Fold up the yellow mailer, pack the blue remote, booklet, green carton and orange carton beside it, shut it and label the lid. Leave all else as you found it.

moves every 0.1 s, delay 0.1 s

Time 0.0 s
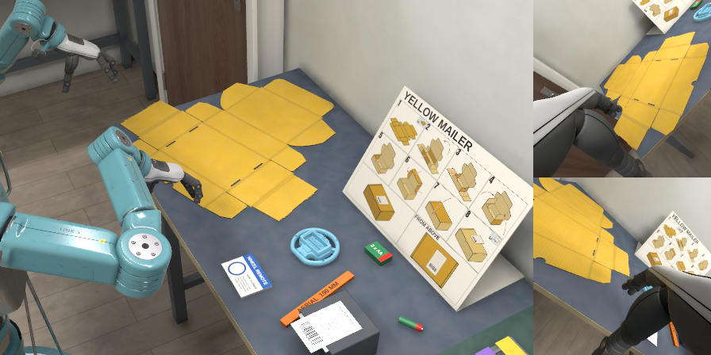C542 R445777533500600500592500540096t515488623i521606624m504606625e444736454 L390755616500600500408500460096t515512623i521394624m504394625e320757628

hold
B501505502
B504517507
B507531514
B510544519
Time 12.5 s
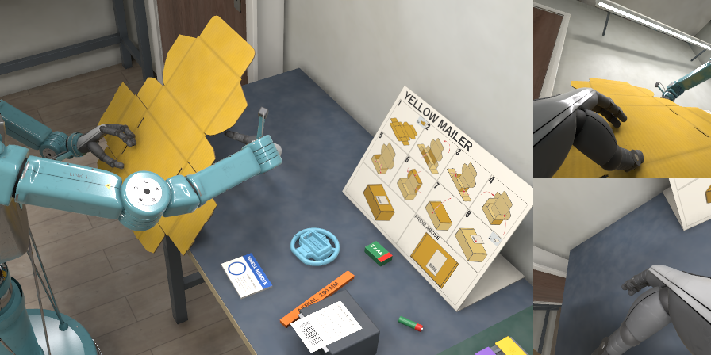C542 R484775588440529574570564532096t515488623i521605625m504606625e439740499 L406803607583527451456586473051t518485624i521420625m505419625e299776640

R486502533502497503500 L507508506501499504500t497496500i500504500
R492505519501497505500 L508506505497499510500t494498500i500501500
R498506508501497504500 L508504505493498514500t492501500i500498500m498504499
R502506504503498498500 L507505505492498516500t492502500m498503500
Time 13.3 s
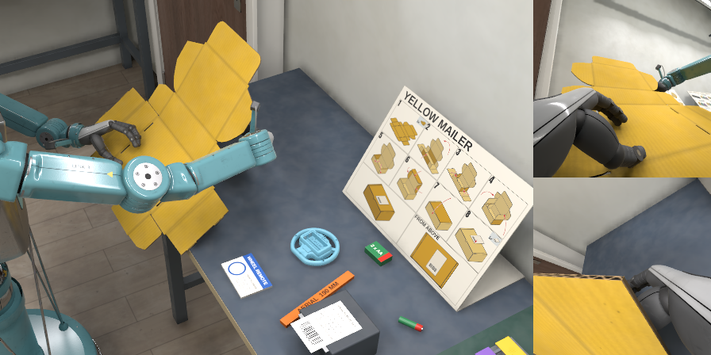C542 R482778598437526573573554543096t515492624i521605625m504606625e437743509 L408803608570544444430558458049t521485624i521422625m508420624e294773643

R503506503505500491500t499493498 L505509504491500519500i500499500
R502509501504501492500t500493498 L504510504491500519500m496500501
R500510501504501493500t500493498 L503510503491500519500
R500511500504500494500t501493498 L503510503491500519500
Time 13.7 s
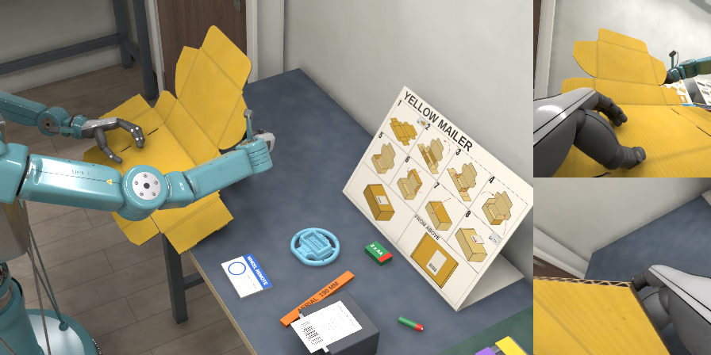C542 R482781599441528575578544545096t514489623i521605625m504606625e435747507 L409803609560550438420538453049t520485624i521421625m508420624e292775640

R499511500504500494500 L503511503491500519500t495501500
R499511500503500494500t502494498 L502511503491500519500i500499500
R499510499502500495500 L501511502493500516500
R500505500t503496498 L500511502497500510500
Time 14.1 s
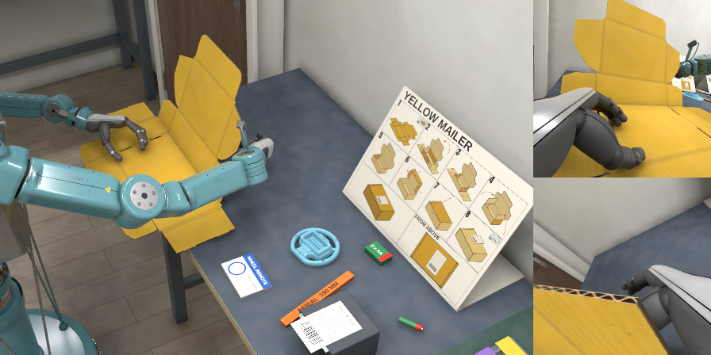C542 R482785598443530577581534547096t514487623i521605625m504606625e433751506 L410803609548554431414513450050t519485624i521421625m508420624e293778635

hold
Rt502497499
hold
R498498499502500497500
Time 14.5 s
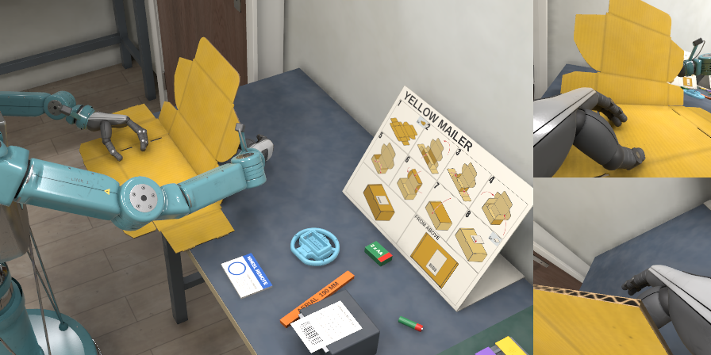C542 R482785598443530577581534547096t516487623i521605625m504606625e433751506 L410803609548554431414512450050t519485624i521420625m508420624e294778634

R492492495506501491500
R486487490508501486500t501497499
R483485488509501485500e492514459
R483486489507500485500t499497499
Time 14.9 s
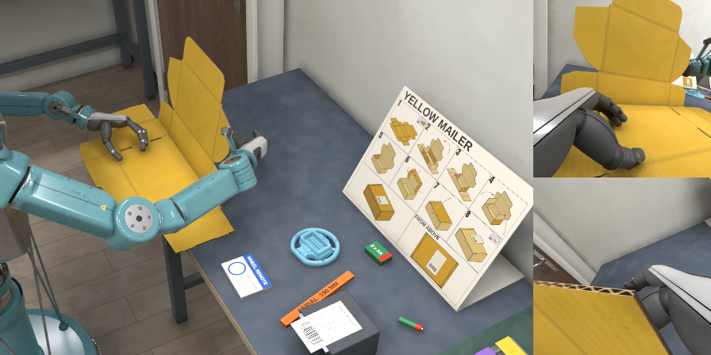C542 R477780595450531581586514548096t517488623i521605625m504606625e431757492 L410803609548554431414512450050t519485624i521420625m508420624e294778634

R481489491504497487500
R479492495499494489500t498496498
R478497498493491491500
R477502501489490492500
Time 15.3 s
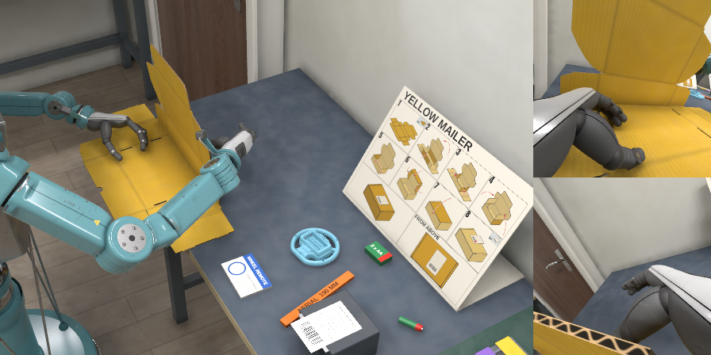C542 R468777592450541576584500555096t516487623i521605625m504606625e431756483 L410803609548554431414512450050t519485624i521420625m508420624e294778634

R476508502487492491500
R476512502486495490500
R477514501486497489500t499499500
R479516502486500488500t499500500
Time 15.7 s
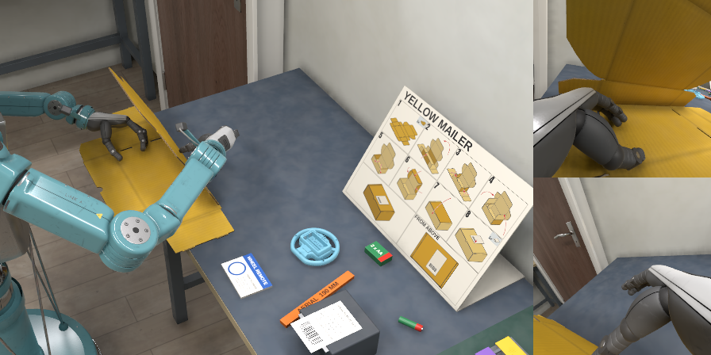C542 R458782592452562562579499562096t516486622i521605625m504606625e434750480 L410803609548554431414512450050t519485624i521420625m508420624e294778634

R481519503487502488500
R487516504490503489500t499500500
R494509503
hold
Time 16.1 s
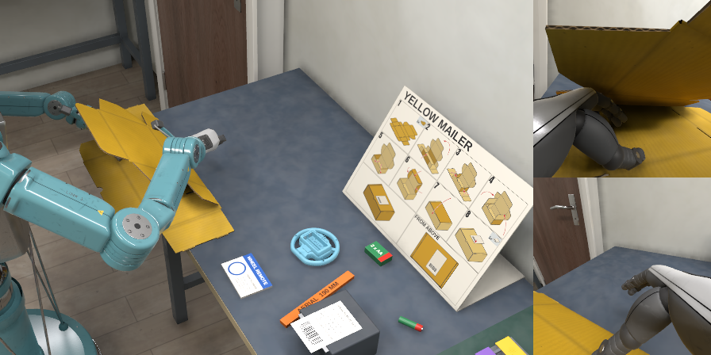C542 R452788592464576553580497560096t515486623i521605625m504606625e434751481 L410803609548554431414512450050t519485624i521420625m508420624e294778634

Rt499501500
R504499500502499502500e503495498
R510492499507498507500
R518486498511498511500
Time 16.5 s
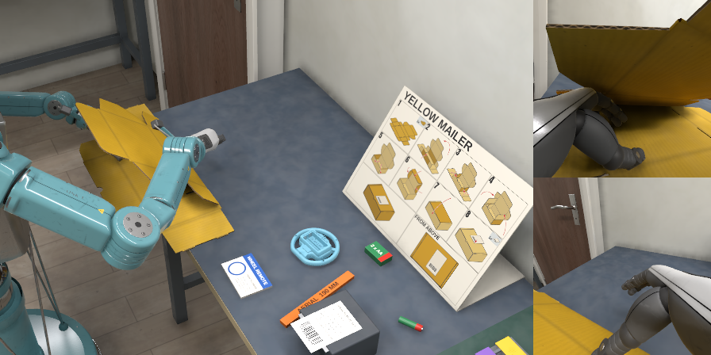C542 R454785592457570557579499561096t515489623i521605625m504606625e435749480 L410803609548554431414512450050t519485624i521420625m508420624e294779634

R522484498513499512500
R524485499514501512500
R526489500513503511500
R532496498511505509500
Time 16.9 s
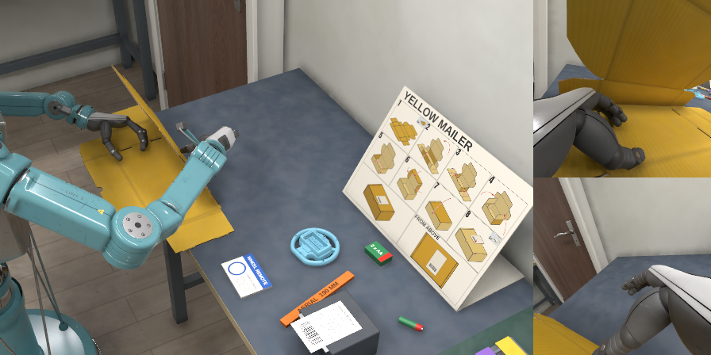C542 R463779592449552568580500560096t515489623i521605625m504606625e434750481 L410803609548554431414512450050t519485624i521420625m508420624e294779634

R540508496507509507500t500498499
R543513488502512506500
R538509474499513504500t500499500
R532503462498513502500t500500501e500491475
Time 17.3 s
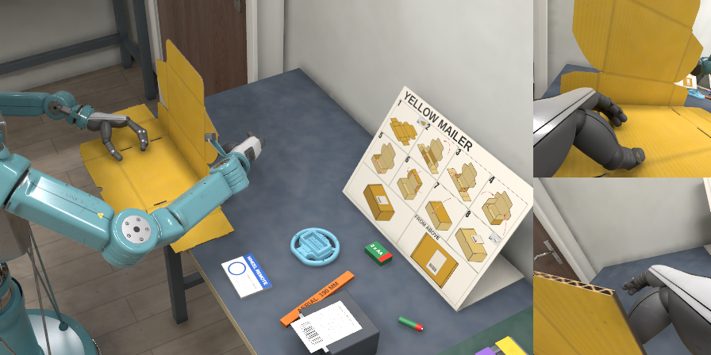C542 R481782584457544579589505545096t515487623i521605625m504606625e433753483 L410803609548554431414512450050t519485624i521420625m508420624e294779634

R529501457498513501500e500488469
R529500456497513501500t501501500
R528500456497512502500
R522500465498510501500
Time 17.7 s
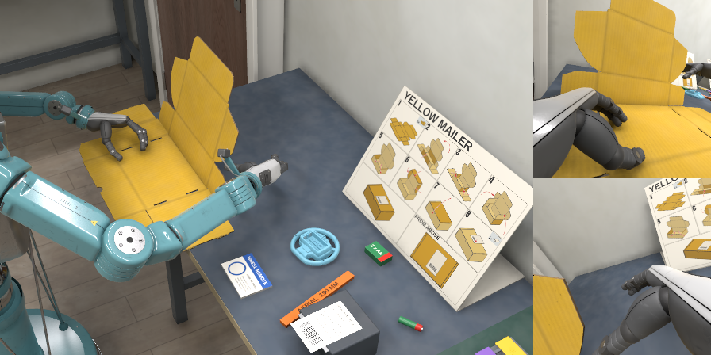C542 R493781567470546583595508530096t515488623i521605625m504606625e432748470 L410803609548554431414512450050t519485624i521420625m508420624e294778634

R511501482
R504501496
hold
hold
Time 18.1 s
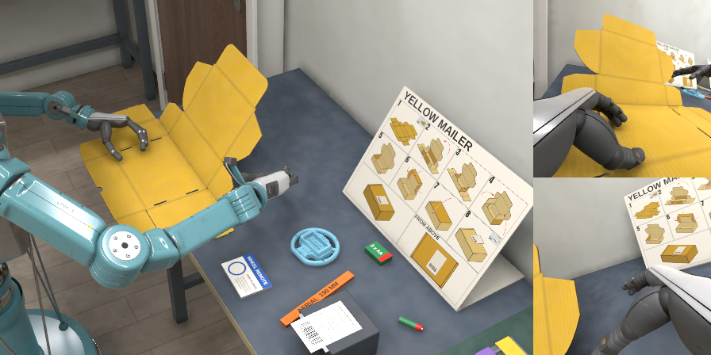C542 R496781562474547584596508525096t516488623i521605625m504606625e431748468 L410803609548554431414512450050t519485624i521420625m508420624e294778634

hold
hold
R499500501
hold
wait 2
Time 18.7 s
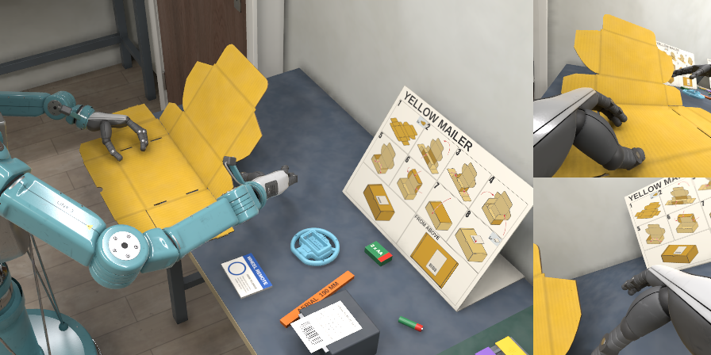C542 R495781562474547584596508525096t516488623i521605625m504606625e431747467 L410803609548554431414512450050t519485624i521420625m508420624e294778634

R484501489499502495500t499508502i500495501m500494501 L498497501501501502500t496503500i500498500m497498501
R468500478499504490500t499514502i500489501m500489501 L498482500502502500500t496512501i500492501m497490502
R464499477500504490500t500514501i500489500m500488500 L500479500503503498500t498522500i500482501m499480501
R471498484501502493500t500509500i500493499m500489500 L502488500504505499500t500522499i500480500m499478500
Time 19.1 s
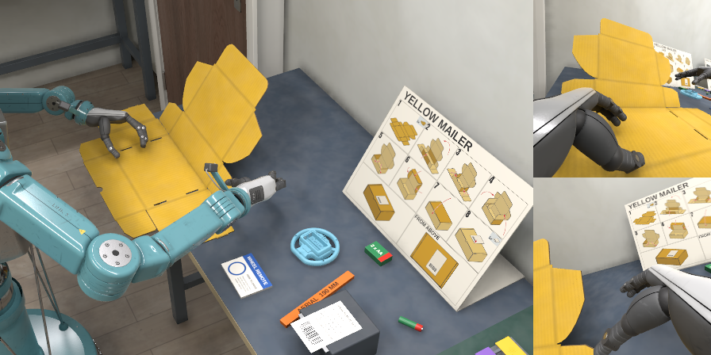C542 R484781554484550585598496520076t515503627i521592626m504595625e427742454 L409797609546556431413515454081t515501625i521406627m505405626e293778636

R476500490501501495500i500493499m500489499 L504498500505506500500t500516498i500483497m499484499
R480501490500501495500t500502498i500489500m500488500 L504500500505505499500
R480499488500502494500t500508500i500490500m500495500 L504500499505505499500
R477500487500502493500t500505500i500495500m500495500 L504500499506506499500
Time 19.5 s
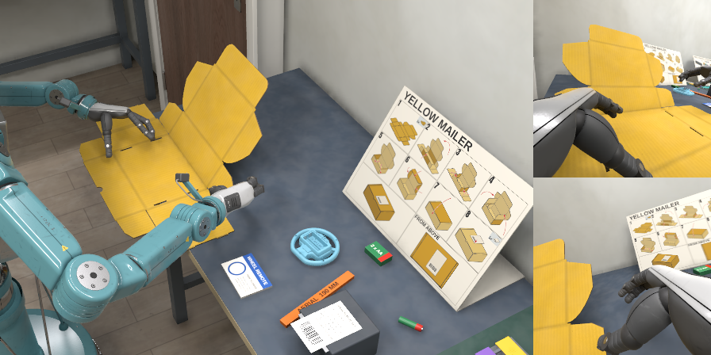C542 R476781550490551585598489518061t515507624i521582626m504583625e417748446 L411797609542560432410519461096t515512623i521398625m504394625e297775641

R471502486500502492500t500504500i500498500 L505500499508508499500
R467502485500503491500t500503500 L506500499509509499500
R460504490499504489500t500502500i500498500 L507500499510510499500
R452509497499504486500t500508500i500494500m500497500 L508499498511512499500
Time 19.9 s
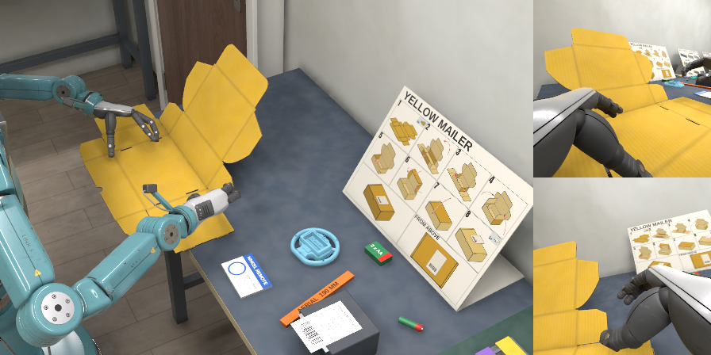C542 R460782545503553585595473513054t515512625i521580626m504581625e398760440 L413797608533570436405525479096t515513623i521398625m504394625e303772646

R446512501499504485500t500501500i500499500m500499500 L509499498513513498500
R444512503499504485500t500501500i500502500 L510500498513513498500
R443512504498504485500t500498500i500503500m500501500 L509500498513513498500
R443512504498504485500 L509499498513514498500
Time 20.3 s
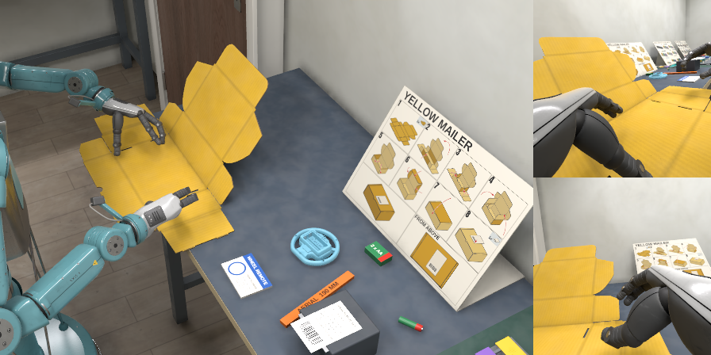C542 R436787545520552583588452508051t515514625i521580626m504580625e364774447 L417797608523581446405530503096t515513623i521398625m504394625e312768651

R444513505499504485500 L509499498513514499500
R445514507499504487500 L509500498513513499500
R448518513499502491500 L509500497513513498500
R452522519 L509500497513513498500
